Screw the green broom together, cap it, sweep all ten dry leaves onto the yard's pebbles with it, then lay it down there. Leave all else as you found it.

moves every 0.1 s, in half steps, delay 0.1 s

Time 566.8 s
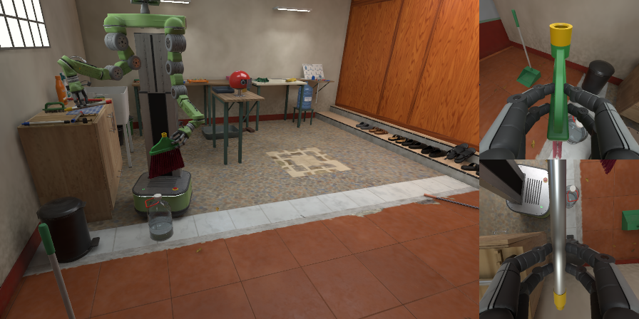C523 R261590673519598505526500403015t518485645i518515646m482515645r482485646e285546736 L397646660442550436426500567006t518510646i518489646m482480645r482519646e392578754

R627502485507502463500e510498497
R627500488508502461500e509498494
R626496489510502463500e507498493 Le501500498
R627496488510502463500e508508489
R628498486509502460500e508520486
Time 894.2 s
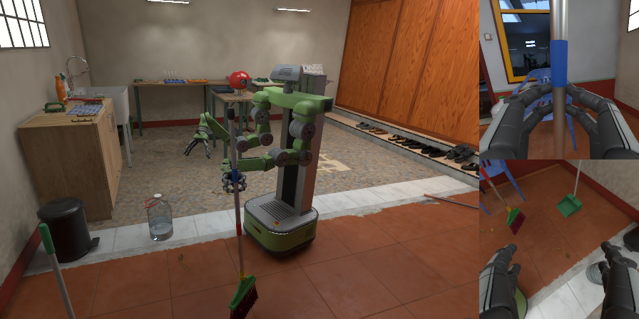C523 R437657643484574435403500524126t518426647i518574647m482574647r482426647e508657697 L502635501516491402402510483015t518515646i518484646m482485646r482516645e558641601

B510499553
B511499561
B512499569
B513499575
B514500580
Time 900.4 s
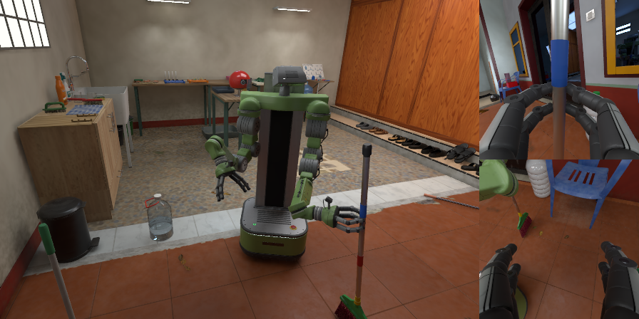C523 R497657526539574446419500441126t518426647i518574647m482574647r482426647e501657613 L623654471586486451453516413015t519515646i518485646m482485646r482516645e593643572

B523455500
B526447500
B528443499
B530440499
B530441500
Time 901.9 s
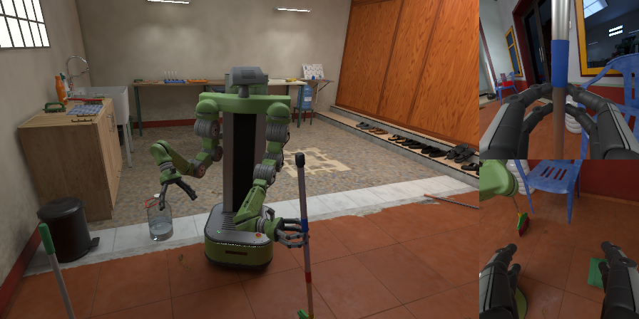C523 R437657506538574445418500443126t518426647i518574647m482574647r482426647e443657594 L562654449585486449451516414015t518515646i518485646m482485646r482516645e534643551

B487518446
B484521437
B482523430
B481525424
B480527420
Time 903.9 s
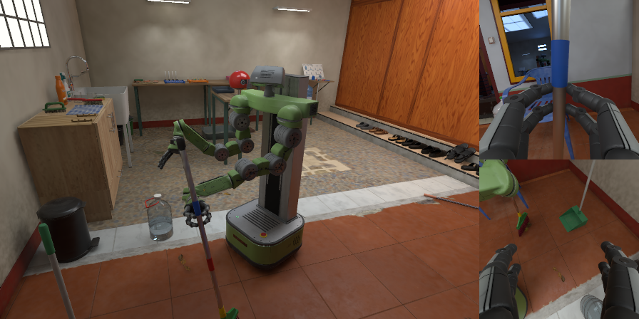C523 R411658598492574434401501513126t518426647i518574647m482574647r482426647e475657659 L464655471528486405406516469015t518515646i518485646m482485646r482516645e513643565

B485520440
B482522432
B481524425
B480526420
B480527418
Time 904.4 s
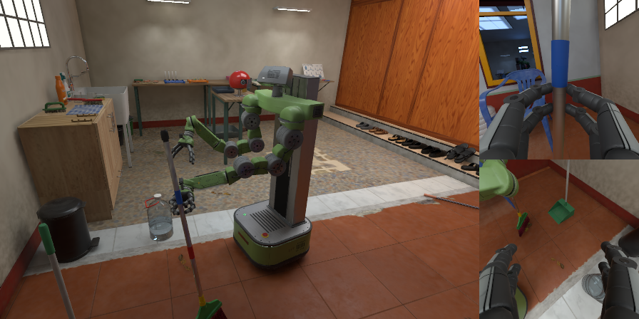C523 R417657627477574437406501535126t518426647i518574647m482574647r482426647e493657672 L441654492507486401402516491015t518515646i518485646m482485646r482516645e510643572

B479527418
B480527420
B480526423
B482523429
B484520437
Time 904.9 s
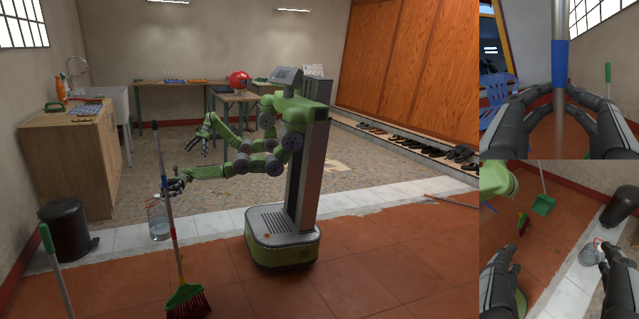C523 R435657661460574446420500560126t518426647i518574647m482574647r482426647e520657683 L419654524479486403403516519015t518515646i518485646m482485646r482516645e507643582

B486518446
B489514457
B492510468
B495506481
hold
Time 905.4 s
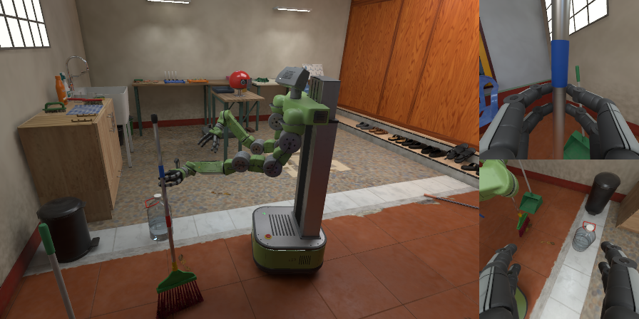C523 R450657679451574454432500573126t518426647i518574647m482574647r482426647e538657685 L410654547462486409408516536015t518515646i518485646m482485646r482516645e507643589

hold
hold
hold
hold
hold
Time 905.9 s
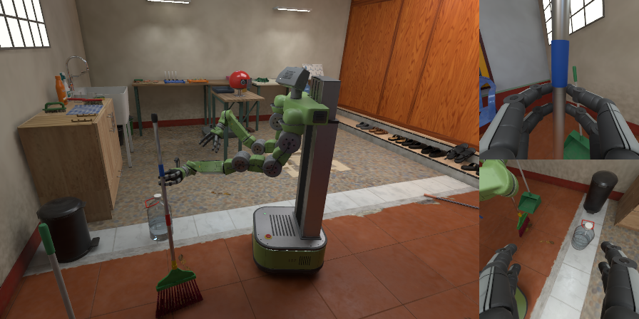C523 R451657680450574455433500574126t518426647i518574647m482574647r482426647e539657685 L410654549460486409409516537015t518515646i518485646m482485646r482516645e507643589

hold
B499502497
B496506488
B492512477
B487519465
B484525455
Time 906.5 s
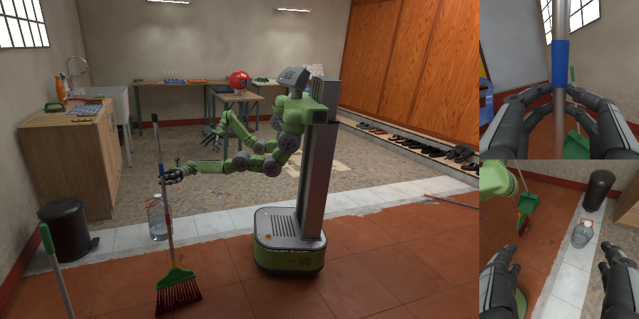C523 R454657683449574456435501576126t518426647i518574647m482574647r482426647e543657685 L409655553458486411410516540015t518515646i518485646m482485646r482516645e508643589

B481530445
B478534438
B476538430
B475542424
B474545419
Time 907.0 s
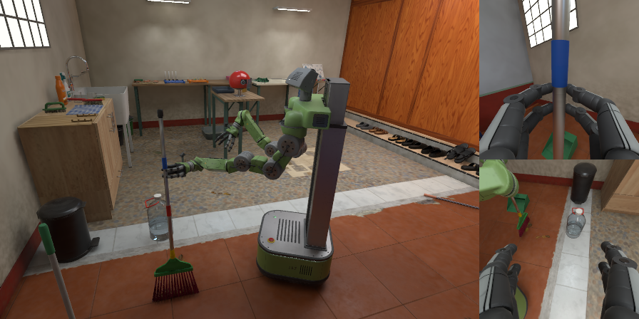C523 R478657691441574467452501588126t518426647i518574647m482574647r482426647e565657676 L408654573441486421420516557015t518515646i518485646m482485646r482516645e512643589

B472546417
B472546416
B472546417
B473545418
B474543422
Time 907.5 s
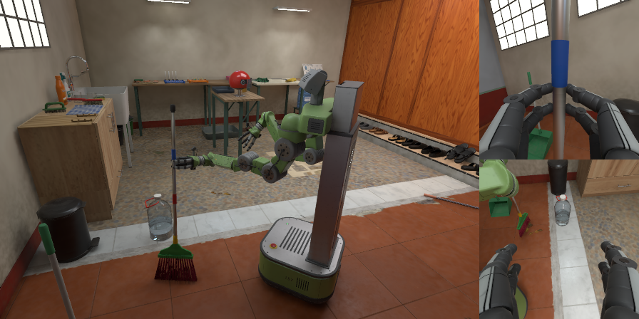C523 R515657696434574486480500598126t518426647i518574647m482574647r482426647e593657656 L413654604420486441440516578015t518515646i518485646m482485646r482516645e517643589

B476540427
B478536435
B480531442
B483526450
B486521460
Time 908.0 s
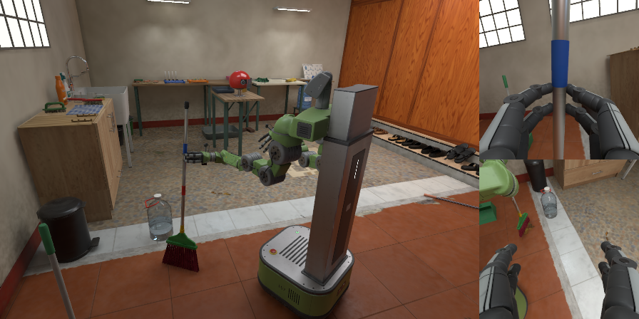C523 R546657691433574503505500600126t518426647i518574647m482574647r482426647e612657633 L424654627408486463461516591015t518515646i518485646m482485646r482516645e521643587

B490516471
B494509483
hold
B501498500
B503493501
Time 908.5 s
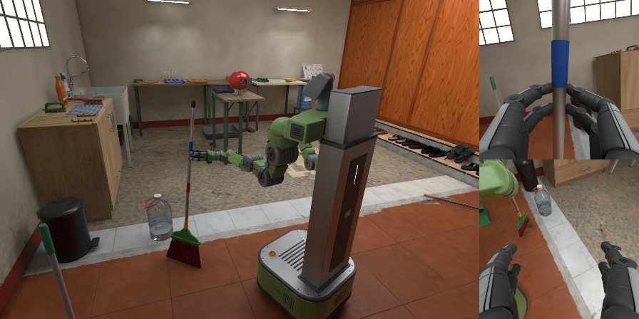C523 R557657688434574509514500599126t518426647i518574647m482574647r482426647e617657624 L430654635405486472470516594015t518515646i518485646m482485646r482516645e523643586

B505488500
B507484500
B509480500
B511476500
B513472500
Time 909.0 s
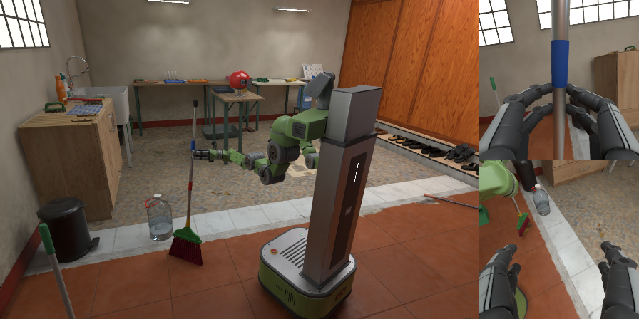C523 R559657694434574509514500599126t518426647i518574647m482574647r482426647e620657630 L432654641405486472470516594015t518515646i518485646m482485646r482516645e526643592

B515468500
B516464500
B518460500
B520457500
B522454500
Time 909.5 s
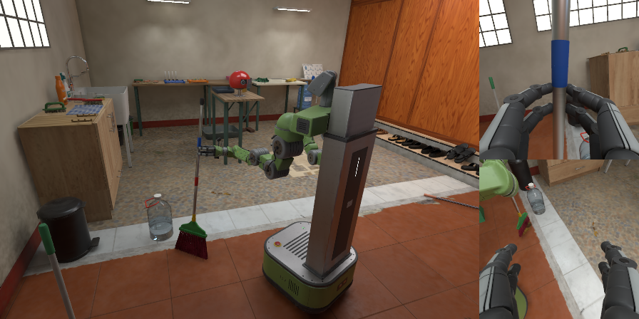C523 R568657711434574509514500599126t518426647i518574647m482574647r482426647e628657647 L441654658405486472470516594015t518515646i518485646m482485646r482516645e534643609

B523450500
B524447500
B526444500
B527441500
B528438500
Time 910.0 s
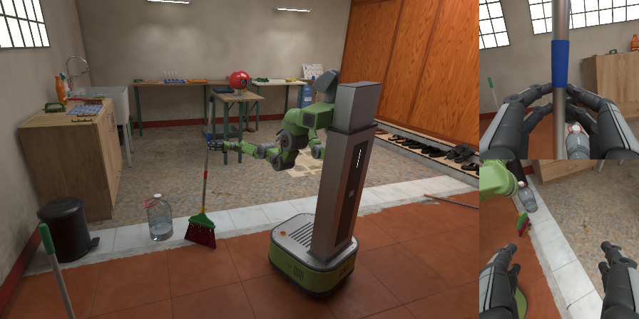C523 R580657737434574509514500599126t518426647i518574647m482574647r482426647e640657673 L453654684405486472470516594015t518515646i518485646m482485646r482516645e546643635

B529436500
B530434500
B531433500
B532431500
Lt501473486i500536479 B532430500
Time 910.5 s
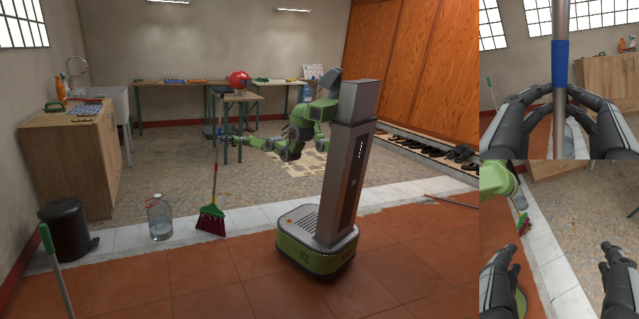C523 R596657770434574509514500599126t518426647i518574647m482574647r482426647e656657706 L469654717405486472470516594015t518515646i518485646m482485646r482516645e562643668

B532429500
B533428500
B534427500
B533427500
B533427500
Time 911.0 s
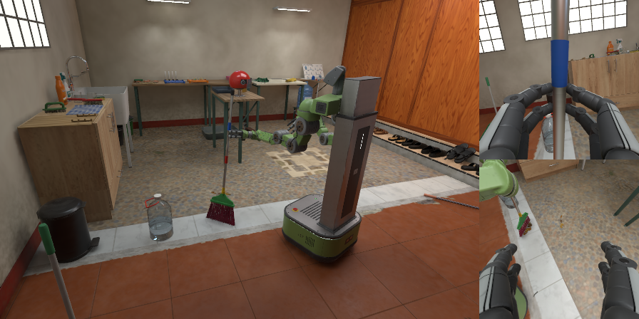C523 R613657806434574509514500599126t518426647i518574647m482574647r482426647e673657742 L486654753405486472470516594015t518515646i518485646m482485646r482516645e579643704

B533428500
B533429500
B532430500
B532430500
B532431500
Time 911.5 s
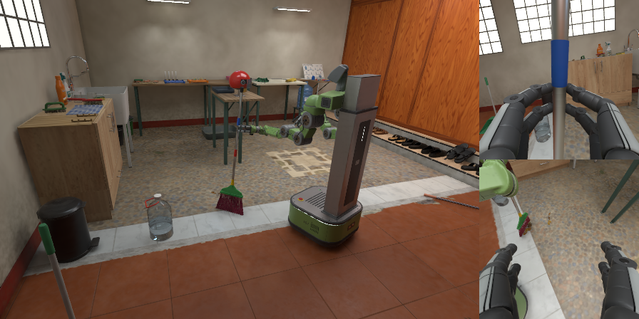C523 R630657843434574509514500599126t518426647i518574647m482574647r482426647e691657779 L503654790405486472470516594015t518515646i518485646m482485646r482516645e597643741

B531433499
B530435500
B529437500
B528439500
B526442500
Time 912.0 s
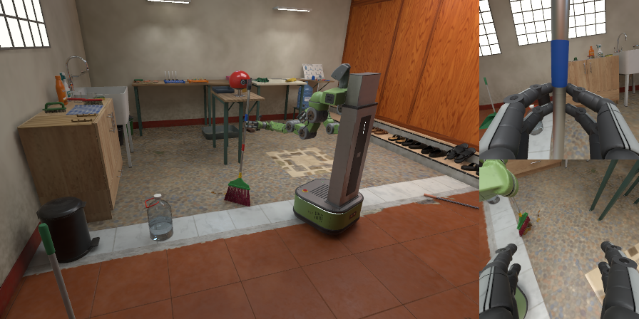C523 R647657877434574509514501599126t518426647i518574647m482574647r482426647e707657813 L520654824405486472470516594015t518515646i518485646m482485646r482516645e613643775

B525445500
B524448500
B523451500
B521454500
B519457500
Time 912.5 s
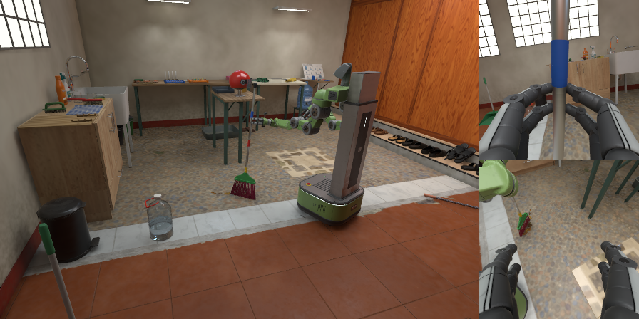C523 R660657905433574509514501599126t518426647i518574647m482574647r482426647e720657841 L533654852405486472470516594015t518515646i518485646m482485646r482516645e626643803

B518461500
B516465500
B514469500
B512473500
B511477500
